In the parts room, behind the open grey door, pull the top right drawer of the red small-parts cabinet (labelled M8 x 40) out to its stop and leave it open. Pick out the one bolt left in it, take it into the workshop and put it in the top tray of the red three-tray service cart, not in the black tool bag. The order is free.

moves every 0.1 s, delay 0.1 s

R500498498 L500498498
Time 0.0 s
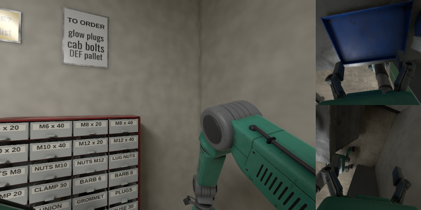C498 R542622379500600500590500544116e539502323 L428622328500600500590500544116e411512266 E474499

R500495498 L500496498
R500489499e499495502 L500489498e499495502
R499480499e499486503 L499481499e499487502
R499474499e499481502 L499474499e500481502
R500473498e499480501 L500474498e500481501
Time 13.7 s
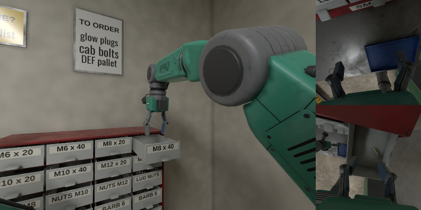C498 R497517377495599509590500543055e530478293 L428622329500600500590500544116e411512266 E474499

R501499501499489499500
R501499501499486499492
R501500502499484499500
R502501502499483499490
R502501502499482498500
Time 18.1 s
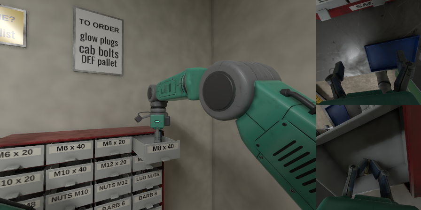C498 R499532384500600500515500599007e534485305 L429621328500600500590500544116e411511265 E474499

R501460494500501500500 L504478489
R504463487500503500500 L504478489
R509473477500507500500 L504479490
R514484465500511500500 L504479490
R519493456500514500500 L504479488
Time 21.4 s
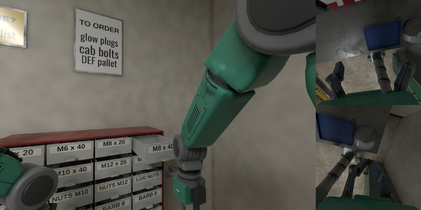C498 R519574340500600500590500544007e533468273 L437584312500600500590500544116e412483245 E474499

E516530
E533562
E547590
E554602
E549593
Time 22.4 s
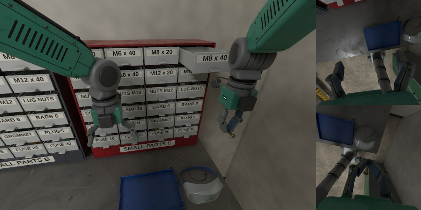C529 R551560333500600500599500517007e546454265 L464571329500600500599500517116e422470272 E490530

hold
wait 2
B497500496
B490502489
R500498498 B481503480
B473505471
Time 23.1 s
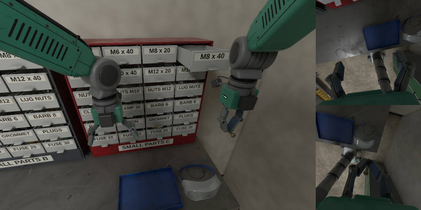C529 R551561333500600499599500517007e545454265 L464571329500600499599500517116e421469271 E490530

B465506462
B458508454
B451509446
L498499498 B445511440
B440512435
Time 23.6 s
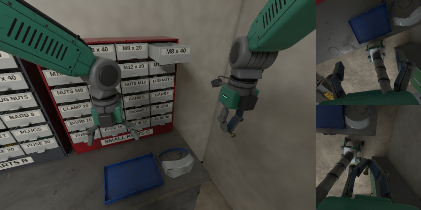C529 R551560333500600500599500516007e544454268 L464571329500600500599500517116e420469272 E490530

B437513430
B434514427
B432515424
B431515423
B431515423
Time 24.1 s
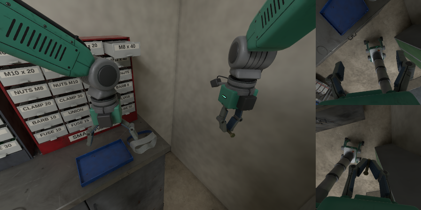C529 R550560333500600500599500516007e542454270 L463570329500600500599500517116e418469273 E490530

B432514425
B434514427
B437513431
B442512436
B447511441
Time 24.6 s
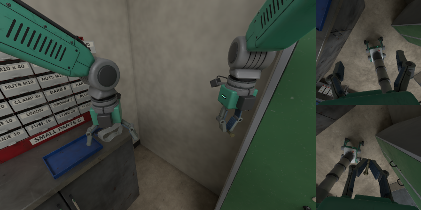C529 R550560333500600500599500517007e543454270 L463570329500600500599500517116e418470273 E490530

B453509448
B459507455
B467506463
B474505472
B483503481
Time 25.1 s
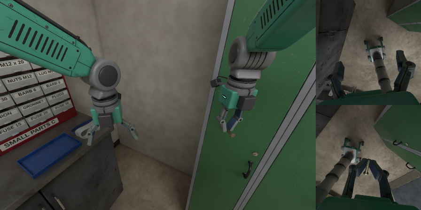C529 R551560333500600500599500517007e544454268 L464570330500600500599500517116e420470273 E490530

B492501490
B498500496
B501498494
B501496487
B501493480
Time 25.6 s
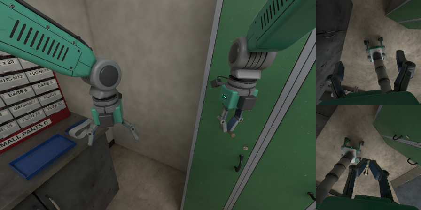C529 R551560333501600500599500517007e546454266 L464571330500600500599500517116e422470271 E490530

L503497497 B501491474
B501489468
B501488461
B501486455
B502485449
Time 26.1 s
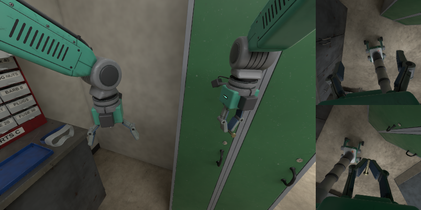C529 R552560333500600500599500517007e545454266 L464571329500600500599500516116e421470270 E490530

B502483444
B502481439
B501479435
B502478431
B502477426
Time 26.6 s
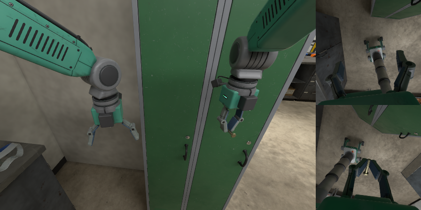C529 R552560333500600500599500516007e545454266 L464571329500600500599500517116e420470269 E490530

B502476423
B501475421
B502475419
B502475417
B502474415
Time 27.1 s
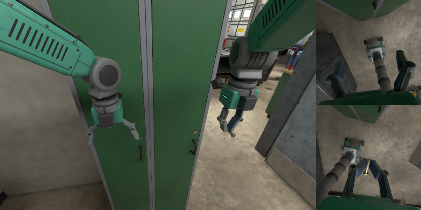C529 R551560333500600500599500516007e543454266 L464571329500600500599500517116e419470268 E490530

B501473415
B501473415
B502473415
B502474416
B502474418
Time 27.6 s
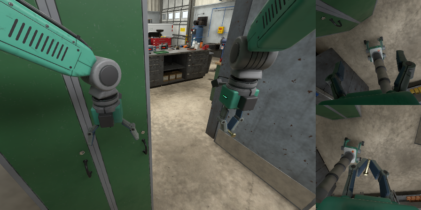C529 R551560333500600500599500517007e543454266 L464571329500600500599500517116e419470268 E490530

B501475420
B502476423
B502477426
B502478429
B501479433
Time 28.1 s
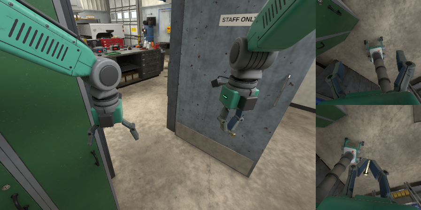C529 R551560333500600500599500517007e546454265 L464570329500600500599500517116e421470271 E490530

B501481438
B502482443
B502484447
B501485452
B501487459
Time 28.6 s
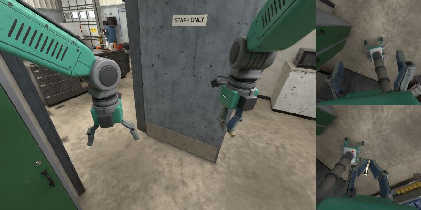C529 R551560333500600500599500516007e544454265 L464570329500600500599500517116e419470270 E490530

B501489465
B501491472
B501493478
B501496484
B500498491
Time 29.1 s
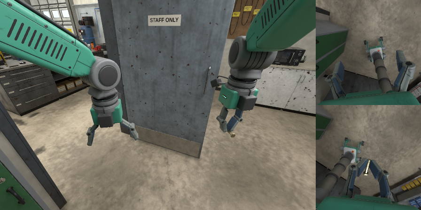C529 R551560333500600500599500517007e544454265 L463570329500600500599500517116e420470271 E490530

hold
hold
hold
hold
hold
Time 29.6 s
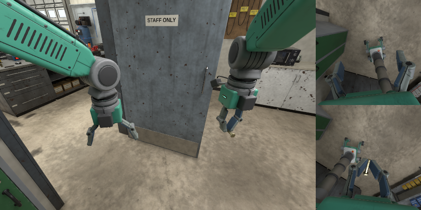C529 R551560333500600500599500517007e545454265 L464570329500600500599500517116e421470272 E490530

hold
B502500501
B505499502
B509498503
B514498505
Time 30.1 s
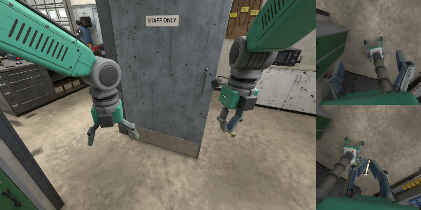C529 R551560333500600500599500517007e546454266 L464570329500600500599500517116e422470272 E490530

B519497507
B523496508
B527495510
B531495511
B535495512
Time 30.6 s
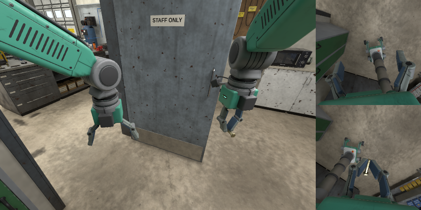C529 R551560333500600500599500517007e546454264 L464571330500600500599500517116e422470271 E490530

B539494514
B543493516
B547492517
B550492518
B553492519
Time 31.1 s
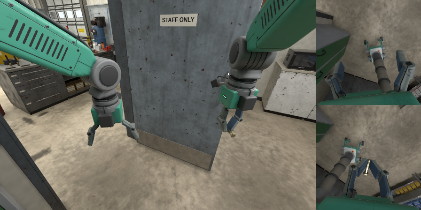C529 R551560333500600500599500517007e546454263 L464571330500600500599500517116e422470270 E490530

B556491520
B559491521
B561491522
B563490523
B566490524
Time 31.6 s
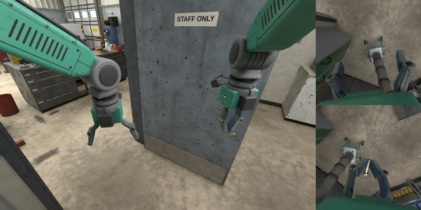C529 R551560333500600500599500517007e545454265 L464571329500600500599500517116e421470272 E490530

B569490525
B570489526
B571489526
B573489526
B574489526
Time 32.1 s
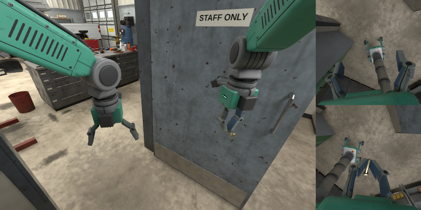C529 R551560333500600500599500517007e546454265 L464571329500600500599500517116e421470272 E490530

B574489527
B574489527
R498498498 B575489527
B575488527
B575489527
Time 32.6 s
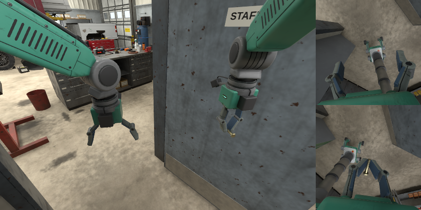C529 R551560333500600500599500517007e546454260 L464570329500600500599500517116e422470268 E490530

B574489527
B574489527
B572489526
B570489525
B569489525
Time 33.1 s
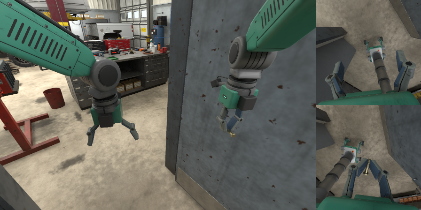C529 R551560333500600500599500517007e546454260 L464571329500600500599500517116e421470268 E490530

B567490525
B566490524
B563490522
B561491522
B557492521
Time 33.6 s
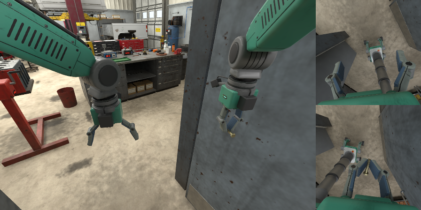C529 R551560333500600500599500517007e546454261 L464571329500600500599500517116e422470268 E490530

B554491520
L498498497 B552491519
B548492517
B545493516
B541494515
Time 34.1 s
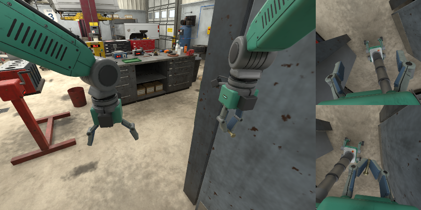C529 R551560333500600500599500517007e546454262 L464571329500600500599500517116e421469269 E490530

B538494514
B533495512
B529495511
B525496509
B521496508
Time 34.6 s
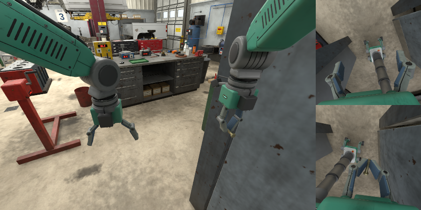C529 R551560333500600500599500517007e545454264 L464571329500600500599500517116e421469271 E490530

B517497506
B513498504
B508499503
hold
B502500501
